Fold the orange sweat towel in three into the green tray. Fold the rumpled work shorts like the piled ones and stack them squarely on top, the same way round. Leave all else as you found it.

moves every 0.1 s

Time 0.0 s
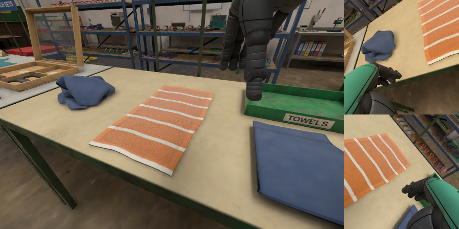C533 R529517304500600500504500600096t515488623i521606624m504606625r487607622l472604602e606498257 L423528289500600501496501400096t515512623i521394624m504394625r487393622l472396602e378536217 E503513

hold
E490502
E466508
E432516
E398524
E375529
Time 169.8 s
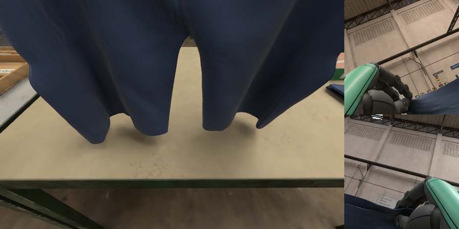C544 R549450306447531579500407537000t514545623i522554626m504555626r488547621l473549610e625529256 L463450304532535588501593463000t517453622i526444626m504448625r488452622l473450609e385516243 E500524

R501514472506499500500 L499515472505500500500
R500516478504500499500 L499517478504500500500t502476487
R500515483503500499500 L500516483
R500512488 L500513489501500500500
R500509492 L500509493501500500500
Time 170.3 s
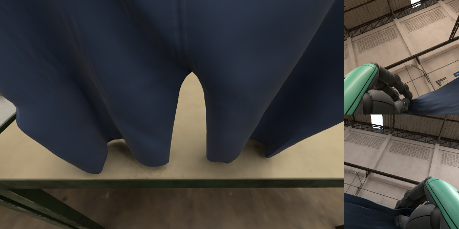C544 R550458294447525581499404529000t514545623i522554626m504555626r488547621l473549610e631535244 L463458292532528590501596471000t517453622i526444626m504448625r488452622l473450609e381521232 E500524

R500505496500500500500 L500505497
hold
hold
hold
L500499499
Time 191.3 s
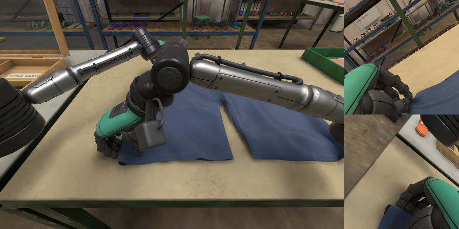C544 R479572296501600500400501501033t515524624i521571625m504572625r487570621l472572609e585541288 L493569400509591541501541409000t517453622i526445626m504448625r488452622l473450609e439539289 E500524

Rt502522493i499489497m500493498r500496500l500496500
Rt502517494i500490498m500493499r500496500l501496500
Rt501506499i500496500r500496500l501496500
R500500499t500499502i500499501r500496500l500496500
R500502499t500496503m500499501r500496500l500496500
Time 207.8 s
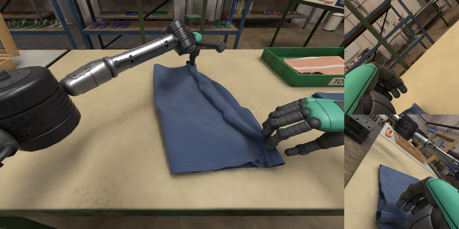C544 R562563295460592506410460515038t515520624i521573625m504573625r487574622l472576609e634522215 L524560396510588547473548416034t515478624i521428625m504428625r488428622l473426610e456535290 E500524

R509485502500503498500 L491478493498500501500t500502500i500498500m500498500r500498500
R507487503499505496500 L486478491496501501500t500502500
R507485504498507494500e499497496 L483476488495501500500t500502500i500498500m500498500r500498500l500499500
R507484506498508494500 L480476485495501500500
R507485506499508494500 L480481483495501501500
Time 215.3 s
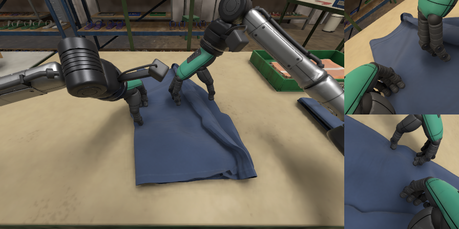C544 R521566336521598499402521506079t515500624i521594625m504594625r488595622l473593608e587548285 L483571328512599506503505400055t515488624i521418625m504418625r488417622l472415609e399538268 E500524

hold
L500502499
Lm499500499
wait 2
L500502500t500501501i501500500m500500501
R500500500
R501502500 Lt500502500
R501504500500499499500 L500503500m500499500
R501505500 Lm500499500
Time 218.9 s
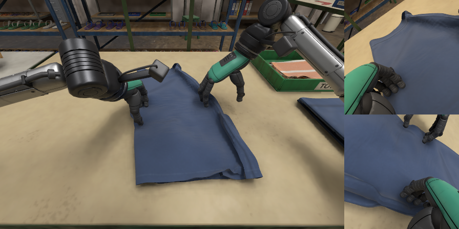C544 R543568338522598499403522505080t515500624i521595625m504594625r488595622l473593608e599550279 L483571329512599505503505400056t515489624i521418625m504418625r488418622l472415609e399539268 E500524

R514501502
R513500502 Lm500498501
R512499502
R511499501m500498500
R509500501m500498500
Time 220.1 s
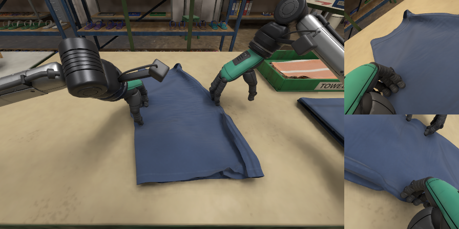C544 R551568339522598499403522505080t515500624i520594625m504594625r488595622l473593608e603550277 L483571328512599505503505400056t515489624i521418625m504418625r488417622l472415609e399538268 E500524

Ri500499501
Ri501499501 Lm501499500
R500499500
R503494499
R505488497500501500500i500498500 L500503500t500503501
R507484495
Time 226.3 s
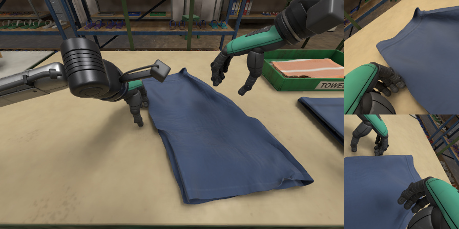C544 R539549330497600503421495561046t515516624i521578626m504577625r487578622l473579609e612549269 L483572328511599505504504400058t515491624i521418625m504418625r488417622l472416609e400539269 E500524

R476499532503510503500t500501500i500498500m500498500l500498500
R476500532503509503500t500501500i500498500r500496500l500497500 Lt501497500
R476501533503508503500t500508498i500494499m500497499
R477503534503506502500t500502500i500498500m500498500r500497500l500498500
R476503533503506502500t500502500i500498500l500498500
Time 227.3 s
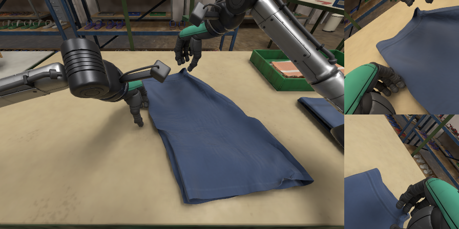C544 R514552363490599512438484577025t516530623i521568625m504570625r487569622l472571609e587547286 L483572328511599505503504400057t515490624i521418625m504418625r488417622l472416609e400539269 E500524

R481507528503505502500t500502500i500498500m500498500l500498500 Lt501495500
R484507523502504501500t500507498i500495499m500497499r500499500
R489505517502503501500t499498500i500501500m500501500
R492503512t500502500i500499500m500499500
R497502506t499492502i500503501m500499501
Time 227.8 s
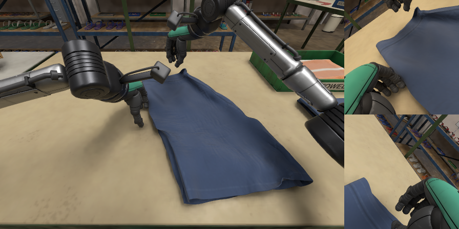C544 R507554373489598516443481580019t515532623i521565625m504568625r487567622l472569609e577546289 L483572328511599505503504400057t515490624i521418625m504418625r488417622l472416609e400539269 E500524

R498501503 Lt501495500
R500501501
R500500500500501500500 Lt501495500
Lt501495501
hold
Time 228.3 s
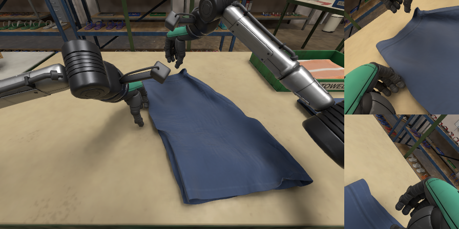C544 R506555374489598516444481581024t515527624i521566625m504566625r487567622l472569609e577545289 L483572328511599505503504400055t515488624i521418625m504418625r488417622l472416609e400539269 E500524

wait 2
R500501501 L500503501t500497500
R501501502
L500502501
R500500502 Lt500498499
hold
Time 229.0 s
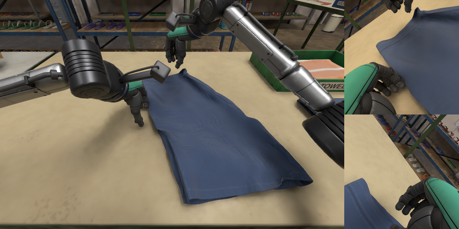C544 R506555374489598516444481581024t515527624i521566625m504566625r487567622l472569609e577545289 L483572328511599505503504400055t515488625i521418625m504418625r488417622l472416609e400539269 E500524

L500503500
L500502500
R499501500
R497504502 Lt500499500
R495507504499500499500r500499500l500499500 L500501501
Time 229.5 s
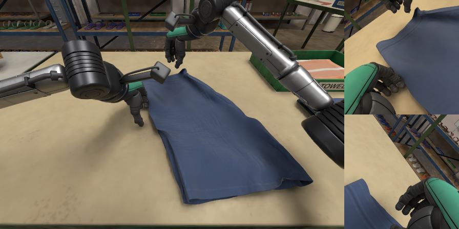C544 R506555375489598516444481581024t515527624i521566625m504566625r487567622l472569609e576545289 L483572328511599505503504400055t515487624i521418625m504418625r488417622l472416609e400539269 E500524

R494510506498500499500 L500499500
R494511507497500498500t500501500 L499498500t500499500
R495513508497500498500 L499496500
R496513507497499498500t501502500m500499500 L499493500t500501500
R498514506497500498500t501500500i500499500 L499492499t500502500
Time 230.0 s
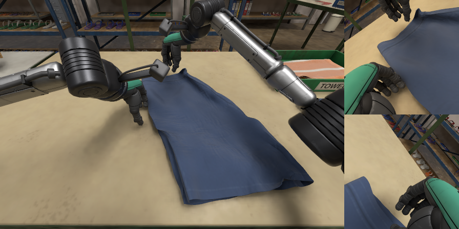C544 R503560378492599512443485581023t515528624i521566625m504566625r487566622l472568609e570544290 L483571328511599505504505400054t515487624i521418625m504418625r488417622l472416609e400538268 E500524

R500514506497500498500 L499492499
R501514505497500498500t500499500 L498492499
R503514505497500498500 L498491499
R507512504497500498500 L497491499
R510509503 L498491499
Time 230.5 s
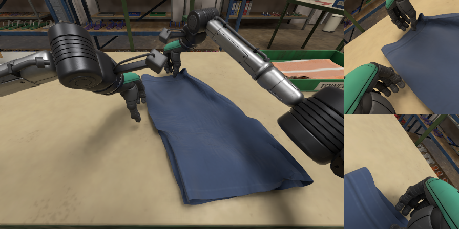C544 R504568380496600506443493582022t515528624i521565625m504565625r487566622l472568609e566544291 L482567328512599505504505400056t515488624i521418625m504418625r488417622l472416609e399537268 E500524

R514505503 L498491499
R516502504 L499492499
R517500504 L498492499
R517500504 L498493499
R517501503 L498493499
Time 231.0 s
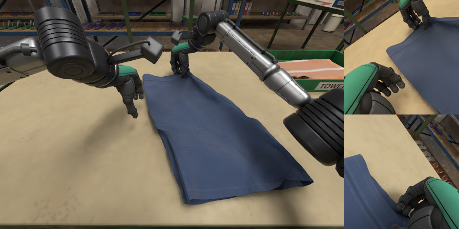C544 R512569383496600505443493582022t515528624i521565625m504565625r487566622l472568609e569545290 L481563328512599505503505400056t515488624i521418625m504418625r488417622l472416609e399536268 E500524

R517501503 L499494499
R517500504t499500500 L499494499
R518500505 L499494499
R517500504t499501500 L498494499
R515500503t499500500i500501500m500501500 L498493499
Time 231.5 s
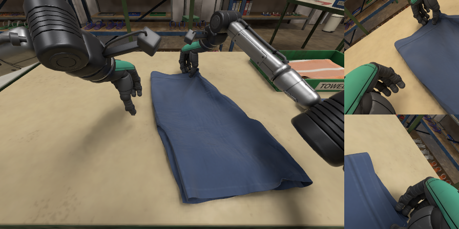C544 R520570385496600505443493582022t515528624i521565625m504565625r487566622l472568609e572545290 L480560327512599505504505400056t515488624i521418625m504418625r488417622l472416609e399535268 E500524

R514499503 L498493499
R514496502t499498500i500502500m500502500r500501500l500501500 L497492499
R513491502i500501500 L496491499
R511487501t499496500i500502500m500502500r500502500l500502500 L496491499
R508485500500501500500t500498500l500502500 L497492498
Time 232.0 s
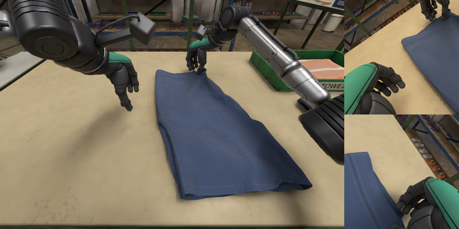C544 R527567386496600505443493582026t515526624i521567625m504567625r487568622l472570609e574543290 L478556327512599505503505400056t515488624i521418625m504418625r488417622l472416609e398533267 E500524

R507485499500502500500t500497500i500503500m500503500r500503500l500503500e507491499 L497493498
R505485497501502500500 L497494498e497494497
R505486495501503501500t500496500i500504500m500504500r500504500l500504500 L497494498
R504486493501503501500 L497495498
R504486492501503501500t500496500i500504500m500504500r500504500l500504500 L497495498
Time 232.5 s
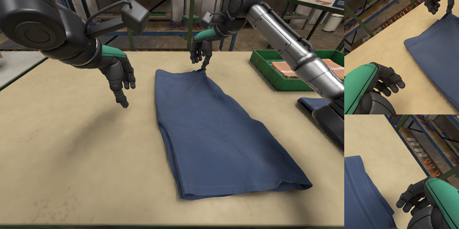C544 R530560384495600507446492584035t515522624i521572625m504572625r487572622l472574609e579541289 L477553326512599505504505400056t515488624i521418625m504418625r488417622l472416609e397531266 E500524

R503486490501503500500 L497496498
R502486489501503500500t500497500i500503500m500503500r500503500l500503500 L497496498
R501487488501503501500 L497497498
R501489490t500497500i500502500m500502500r500502500l500502500 L497498499
R501492492 L498499499
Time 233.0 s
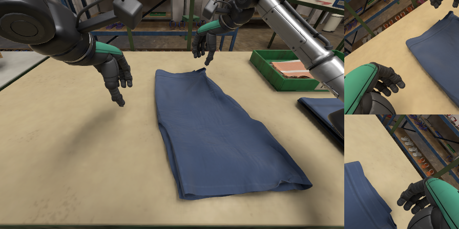C544 R531553379495599509450489586043t514518624i521576625m504576625r487576622l472578609e584541288 L475551325512599505504505400056t515488624i521418625m504418625r488417622l472416609e396531265 E500524

R500495495500501500500l500501500
hold
R500499499
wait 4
R500499499
hold
R500499499
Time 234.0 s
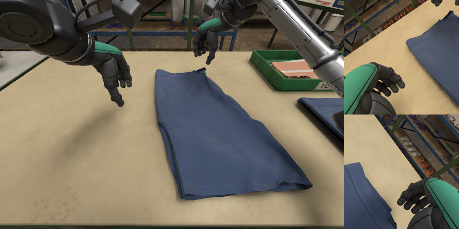C544 R531552378495599509451489587045t514517624i521576625m504577625r487577622l472579609e585541287 L475551325512599505504505400056t515488624i521418625m504418625r488417622l472416609e396531264 E500524

hold
hold
B499497500
B496487500
B491472500
B487460500
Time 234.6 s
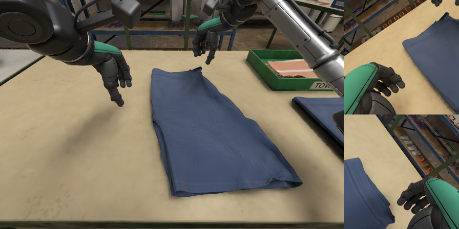C544 R531552378495599509451490587045t514517624i521576625m504577625r487577622l472579609e585541287 L475552325512599505504505400056t515488624i521418625m504418625r488417622l472416609e395531264 E500524

B485453500
B485454499
B487461500
B491474500
B496488500
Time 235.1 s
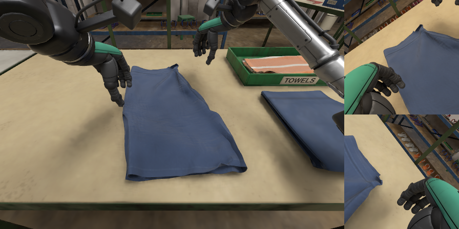C544 R531552378494599509451489587045t514517624i521576625m504577625r487577622l472579609e584541288 L475551325511599505503505400056t515488624i521418625m504418625r488417622l472416609e394531265 E500524

hold
hold
hold
hold
hold
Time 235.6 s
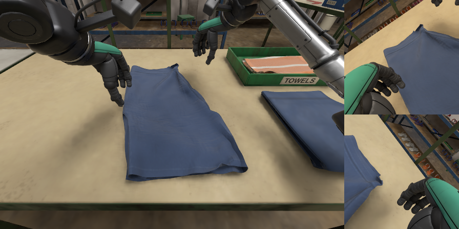C544 R531552378495599509451489587045t514517624i521576625m504577625r487577622l472579609e585541287 L475551325512599505503505400056t515488624i521418625m504418625r488417622l472416609e395531264 E500524

hold
hold
R499500495500501500500i500501500r500501500l500501500
R499499489500502501500t501499500m500501500r500502500 Ll500499500
R499500481499503501500i500501500l500501500 L501500501
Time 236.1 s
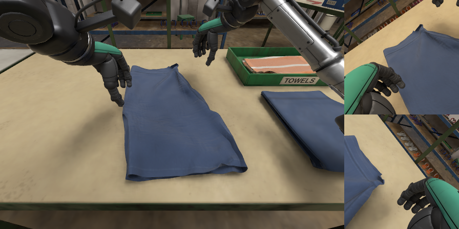C544 R531552375494599509453489588046t515516624i521577625m504577625r487578622l472580609e587542287 L475551325512599505503505400056t515488624i521418625m504418625r488417622l472415609e396531264 E500524

R498500474498504502500t500498500i500502500m500503500r500502500l500502500 L502501502500501499500
R496502468498506502500t500498500m500502500 L502503503
R495503463497507503500t500498500i500503500m500502500r500502500l500503500 L501504503t500501500
R495504461497507503500t500498500m500502500 L501506503500500499500
R495505462497508503500t500498500i500502500m500502500r500502500l500502500 L501507503500500498500
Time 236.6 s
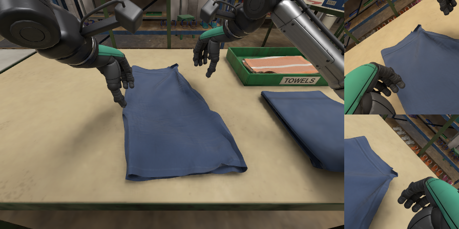C544 R529553358491599507463490592052t515514624i521580625m504580625r487580622l472583609e596548282 L476554327513599505502505400056t515489624i521418625m504418625r488417622l472415609e396532265 E500524

R495507464497508503500t500498500i500502500m500502500r500502500l500502500 L501509504500501498500
R495508466496508503500t500498500i500502500m500502500r500502500e514506490 L501511504i500499500m500499500r500499500
R496509468496508503500t500497500i500502500m500502500r500503500l500502500 L502512504500501499500
R496511470497508503500t500498500 L502513503
R495516473497506503500 L502516503500500499500
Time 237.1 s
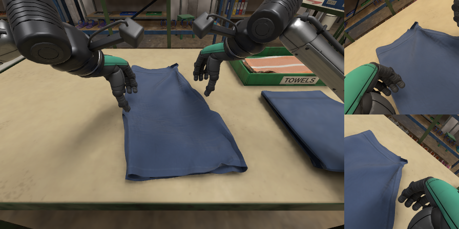C544 R527558341486599504477493597057t515511624i521583625m504583625r487584622l472586609e603552276 L477559329515599505501505400057t515489624i521417625m504417625r488416622l472415609e396534264 E500524

R495521476498504502500 L501519503
R496523481498503502500 L501521503
R497522485499503501500 L501519503
R498517490499502501500 L501515502
R498512493 L501510501
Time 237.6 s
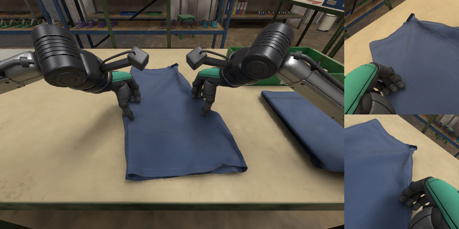C544 R525568333484599502482495598057t515511624i521583625m504583625r487584622l472586609e606558272 L477568330516599505501504400057t515489624i521417625m504417625r488416622l472415609e395538264 E500524

R500506497 L500505500
R500502499500501500500
hold
hold
hold
R499500500 L500500500
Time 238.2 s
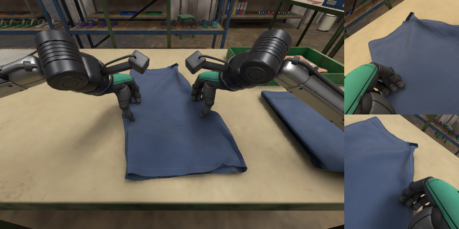C544 R525569333484599502483495598057t515511624i521583625m504583625r487584622l472586609e606558271 L477569330516599505501505400057t515489624i521417625m504417625r488416622l472415609e395539264 E500524

R498501499 L500501500
R497502499 L501502500501500500500
R497502499 L501502500
hold
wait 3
R499501500 L500501500
